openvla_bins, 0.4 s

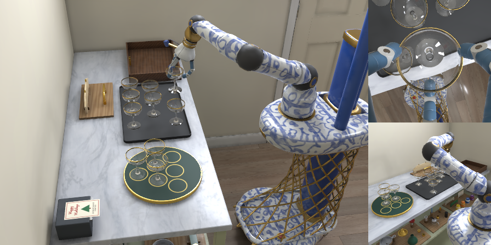R -32 -225 1817, -35 71 62, 62 -32 72, 72, tips 0 -49 146, 42 26 147, -30 18 146. Camera 1135, 1 -80 -60

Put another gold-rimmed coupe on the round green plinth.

137 148 60 129 116 120 103 128 128 128 128 128 128 128 128 128
